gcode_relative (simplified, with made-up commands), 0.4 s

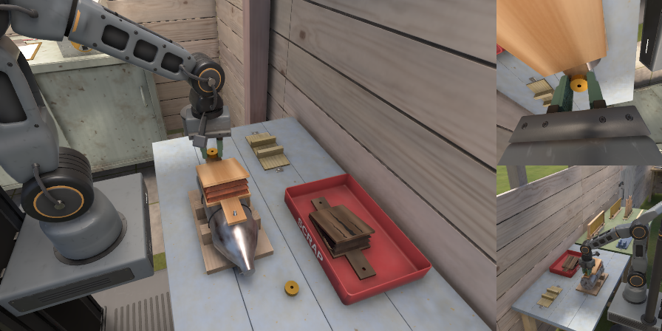R 375 50 164, 0 0 -100, -98 18 0, 26. Camera 290 -488 564, 24 73 -64, 95 -32 -1

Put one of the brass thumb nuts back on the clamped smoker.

G91 G1 X0.0 Y0.0 Z0.0 A-0.1 B0.1 C-47.8 S0.0
